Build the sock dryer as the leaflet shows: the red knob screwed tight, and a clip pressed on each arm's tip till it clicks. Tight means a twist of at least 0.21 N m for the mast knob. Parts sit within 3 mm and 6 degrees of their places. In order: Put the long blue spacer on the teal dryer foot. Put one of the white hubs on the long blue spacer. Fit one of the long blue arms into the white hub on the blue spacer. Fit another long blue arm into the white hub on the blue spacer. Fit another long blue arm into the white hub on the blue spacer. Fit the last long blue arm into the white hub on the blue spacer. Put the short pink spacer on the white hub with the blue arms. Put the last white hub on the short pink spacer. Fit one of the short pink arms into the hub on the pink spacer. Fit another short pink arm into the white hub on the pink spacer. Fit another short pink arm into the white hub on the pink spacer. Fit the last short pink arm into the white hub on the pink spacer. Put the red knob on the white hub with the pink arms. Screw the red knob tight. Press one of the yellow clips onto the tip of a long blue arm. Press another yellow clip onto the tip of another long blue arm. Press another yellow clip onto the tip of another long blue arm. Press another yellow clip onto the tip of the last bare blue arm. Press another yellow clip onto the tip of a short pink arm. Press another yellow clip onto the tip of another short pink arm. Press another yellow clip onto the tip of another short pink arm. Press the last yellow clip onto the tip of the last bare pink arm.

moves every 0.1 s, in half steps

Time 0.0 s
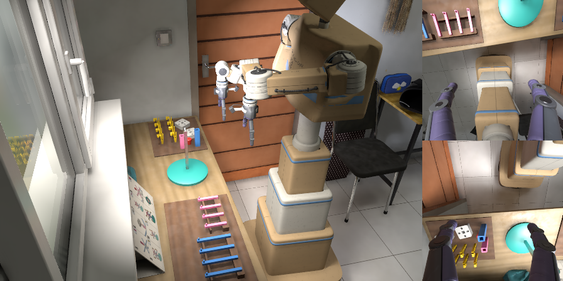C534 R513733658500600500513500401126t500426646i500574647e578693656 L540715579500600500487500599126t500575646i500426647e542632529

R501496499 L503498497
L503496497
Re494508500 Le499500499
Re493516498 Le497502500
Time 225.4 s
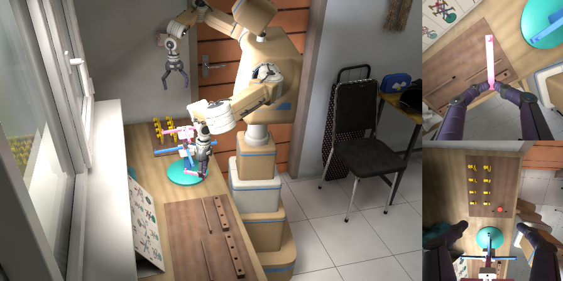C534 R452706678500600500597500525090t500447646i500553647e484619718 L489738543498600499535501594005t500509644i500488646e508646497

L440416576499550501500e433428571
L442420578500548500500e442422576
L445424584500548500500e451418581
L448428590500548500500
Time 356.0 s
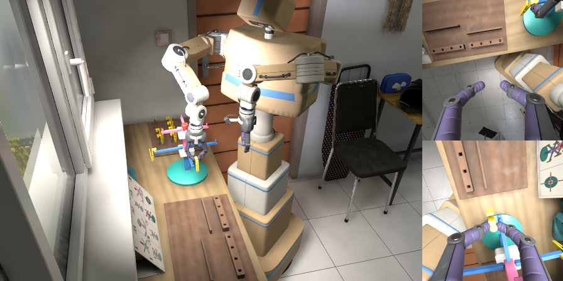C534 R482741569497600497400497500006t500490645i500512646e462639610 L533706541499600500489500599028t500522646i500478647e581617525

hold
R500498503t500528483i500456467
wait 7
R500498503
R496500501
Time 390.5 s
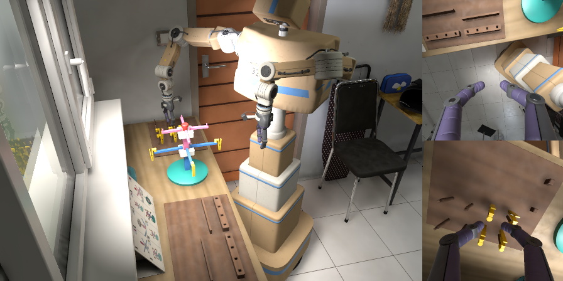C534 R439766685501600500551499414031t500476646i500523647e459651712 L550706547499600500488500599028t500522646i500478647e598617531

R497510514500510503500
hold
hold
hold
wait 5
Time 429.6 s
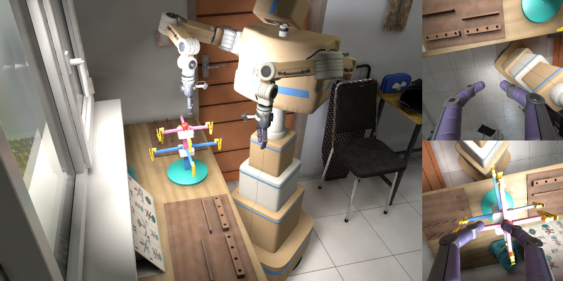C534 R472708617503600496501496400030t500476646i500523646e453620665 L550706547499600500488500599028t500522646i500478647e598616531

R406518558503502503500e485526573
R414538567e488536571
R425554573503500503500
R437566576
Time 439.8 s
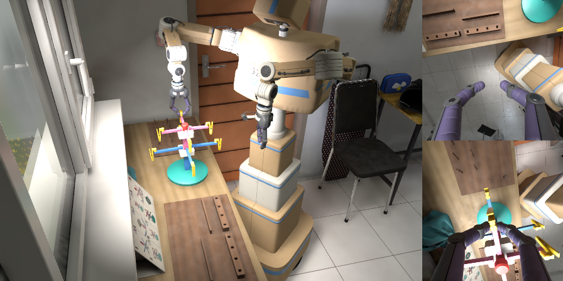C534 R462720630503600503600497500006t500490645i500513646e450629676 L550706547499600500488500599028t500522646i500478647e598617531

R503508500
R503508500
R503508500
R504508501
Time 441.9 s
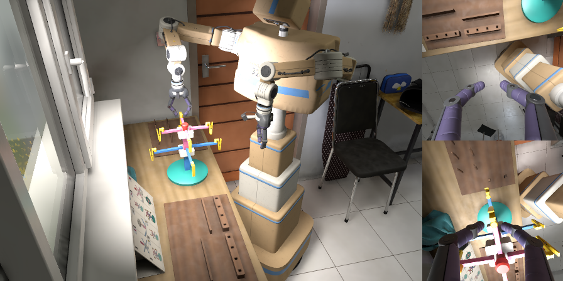C534 R461718630503600502600497500030t500477645i500523646e450629676 L550706547499600500488500599028t500522646i500478647e598617531

R476454501e506472509
R446474508499502501500e505478517
R423502519499502504500
R422532537499500504500
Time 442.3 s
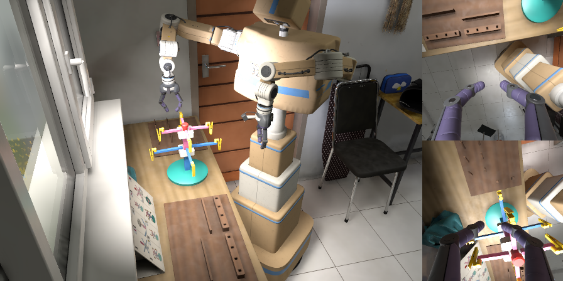C534 R449715633502600501600498499030t500477646i500523646e450626681 L550706547499600500488500599028t500522646i500478647e598617531

R438552554499498504500
R462562570
R486564580499500504500
R506552575
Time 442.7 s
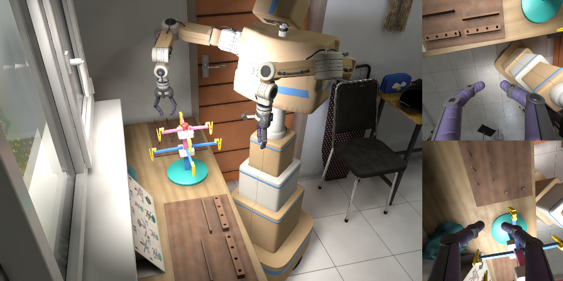C534 R442728647501600501600499500030t500477646i500523646e451635692 L550706547499600500488500599028t500522646i500478647e598616531

R516538565e513540560
R518524550e511534548
R514512534
R508504517
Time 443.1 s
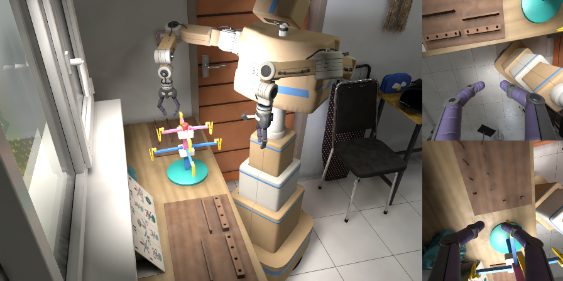C534 R444733656500600500600500500030t500477646i500523646e454641703 L550706547499600500488500599028t500522646i500478647e598616531

hold
hold
hold
R504496501
hold
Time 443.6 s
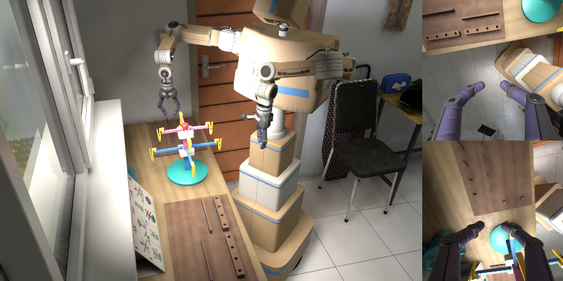C534 R444734657500600500600500500030t500477646i500523646e454642703 L550706547499600500488500599028t500522646i500478647e598616531

hold
hold
hold
hold
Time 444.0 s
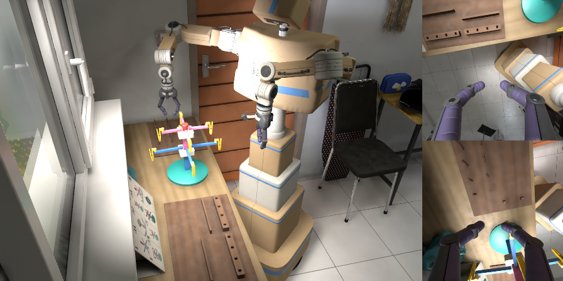C534 R444734656500600500600500500030t500477646i500523646e454642703 L550706547499600500488500599028t500522646i500478647e598616531

hold
hold
hold
hold
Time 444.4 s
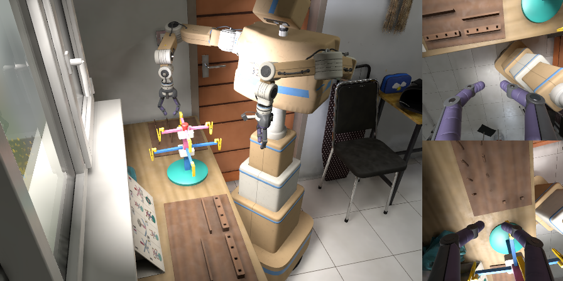C534 R444734656500600500600500500030t500477646i500523646e454642703 L550706547499600500488500599028t500522646i500478647e598616531

done
